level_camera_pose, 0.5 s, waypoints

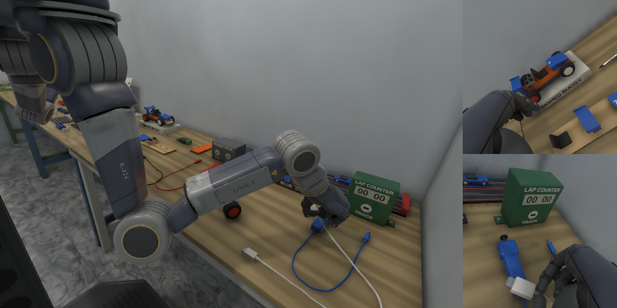R 227 353 422, -4 97 23, 100 3 3, 0, tips 17 37 106, 20 53 107, 6 45 63, -10 43 56, -22 42 51. L -601 217 1102, 0 100 0, -62 0 -78, 96, tips 15 12 123, 21 -106 124, 4 -106 125, -13 -107 122, -28 -104 102. Base. Camera 414, 2 41 91, 100 -4 0
R557588355496597523600503503000t500500500i500500500m500500500r500500500l500500500 L350554525500600500438500422096t500500500i500500500m500500500r500500500l500500500 B500500500

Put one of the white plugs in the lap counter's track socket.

R576592354507597521586505449000t500504498i500497498m500500501
